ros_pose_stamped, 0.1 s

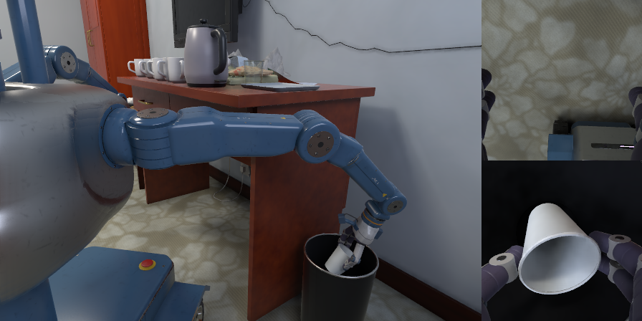R 368 -672 274, 15 33 -93, 99 -4 15, 60, tips 0 -43 145, 12 33 147, -12 36 147. L 659 225 446, 0 0 -100, 0 -100 0, 126, tips 0 75 145, 12 -74 147, -12 -74 147. Camera -422 -472 825, 94 15 -32, 17 -99 1
right_pose: {position: {x: 0.3682, y: -0.6723, z: 0.2743}, orientation: {x: -0.701, y: -0.689, z: -0.173, w: 0.065}}
right_gripper: {position: 0.0601}
right_thumb: {thumb_x: 0.0000, thumb_y: -0.0429, thumb_z: 0.1451}
right_index: {index_x: 0.0115, index_y: 0.0326, index_z: 0.1468}
right_middle: {middle_x: -0.0115, middle_y: 0.0359, middle_z: 0.1467}
left_pose: {position: {x: 0.6589, y: 0.2248, z: 0.4456}, orientation: {x: 1.000, y: 0.000, z: -0.001, w: 0.000}}
left_gripper: {position: 0.1261}
left_thumb: {thumb_x: 0.0000, thumb_y: 0.0752, thumb_z: 0.1454}
left_index: {index_x: 0.0115, index_y: -0.0741, index_z: 0.1465}
left_middle: {middle_x: -0.0115, middle_y: -0.0741, middle_z: 0.1465}

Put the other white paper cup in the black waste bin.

right_pose: {position: {x: 0.3653, y: -0.6640, z: 0.2245}, orientation: {x: -0.711, y: -0.684, z: -0.153, w: 0.045}}
right_gripper: {position: 0.0450}
right_thumb: {thumb_x: 0.0000, thumb_y: -0.0406, thumb_z: 0.1449}
right_index: {index_x: 0.0115, index_y: 0.0309, index_z: 0.1461}
right_middle: {middle_x: -0.0115, middle_y: 0.0351, middle_z: 0.1459}
left_pose: {position: {x: 0.6590, y: 0.2248, z: 0.4455}, orientation: {x: 1.000, y: 0.000, z: -0.001, w: 0.000}}
